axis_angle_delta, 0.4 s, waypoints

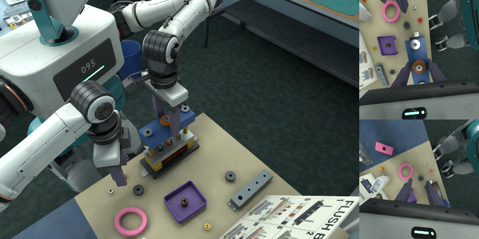R 366 -151 155, 0 0 -100, -66 75 0, 47. L 382 33 166, 0 0 -100, -96 30 0, 56. Base. Camera 677 -333 745, -37 53 -77, 84 55 -2

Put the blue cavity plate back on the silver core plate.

right position: 0.0 0.0 0.0
left position: 0.0 0.0 -2.6; rotation: 0.00 0.00 -1.00 0.5; gripper: 4.5
base: 0.0 0.0 0.0
